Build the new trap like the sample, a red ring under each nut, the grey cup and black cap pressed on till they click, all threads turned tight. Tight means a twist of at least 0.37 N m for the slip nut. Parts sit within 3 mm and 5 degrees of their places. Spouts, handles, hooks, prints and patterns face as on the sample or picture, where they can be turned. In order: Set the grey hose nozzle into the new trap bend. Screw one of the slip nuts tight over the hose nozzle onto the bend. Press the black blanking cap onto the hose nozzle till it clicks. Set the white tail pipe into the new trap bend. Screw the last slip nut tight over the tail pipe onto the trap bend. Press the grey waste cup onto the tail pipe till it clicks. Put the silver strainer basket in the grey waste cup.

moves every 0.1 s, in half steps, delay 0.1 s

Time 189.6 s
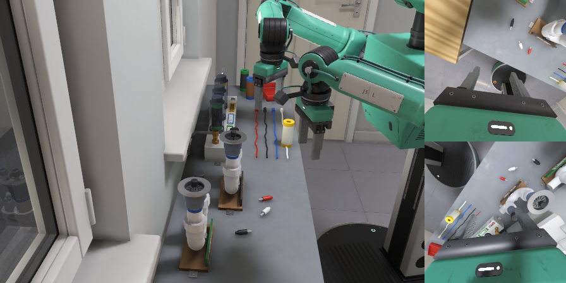C529 R546628548500600500433500426090e558580641 L563629481501600500482500598071e637590427

hold
hold
hold
hold
hold
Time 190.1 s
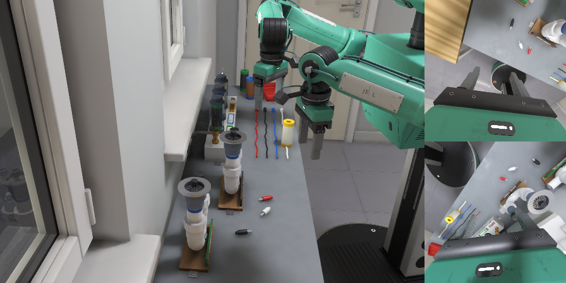C529 R546629548500600500433500426090e558580641 L563629481501600500482500598071e637590427

done
